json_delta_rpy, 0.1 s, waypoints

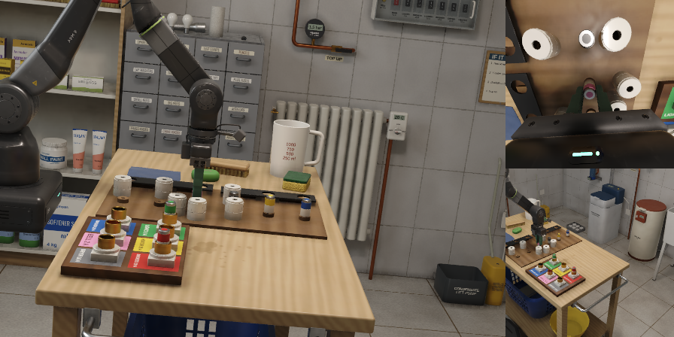R 511 -52 903, 0 0 -100, 1 -100 0, 22. Base. Camera 502 -1957 1447, 7 97 -24, 99 -4 10

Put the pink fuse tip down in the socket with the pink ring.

{"arm": {"position": {"x": 0.1, "y": -0.1, "z": 3.1}, "rotation": {"roll": 0.2, "pitch": 0.1, "yaw": -0.5}, "grip": 0.00}, "base": {"forward": -0.3, "left": -0.1, "turn_left": 0.0}}
